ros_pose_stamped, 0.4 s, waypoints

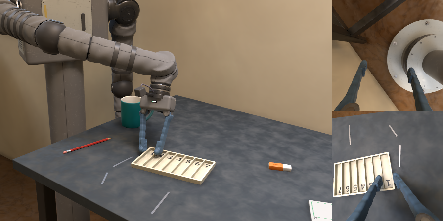R 606 93 872, 31 -31 -90, -80 -59 -8, 33. L 63 254 284, 12 0 -99, -32 -95 -4, 124. Camera 1563 -380 1393, -82 45 -35, 47 88 3
right_pose: {position: {x: 0.6063, y: 0.0933, z: 0.8715}, orientation: {x: 0.865, y: -0.448, z: 0.216, w: 0.067}}
right_gripper: {position: 0.0329}
left_pose: {position: {x: 0.0631, y: 0.2541, z: 0.2838}, orientation: {x: -0.985, y: 0.161, z: -0.061, w: 0.010}}
left_gripper: {position: 0.1240}

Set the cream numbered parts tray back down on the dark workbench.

right_pose: {position: {x: 0.6063, y: 0.0934, z: 0.8719}, orientation: {x: 0.865, y: -0.449, z: 0.213, w: 0.065}}
right_gripper: {position: 0.0463}
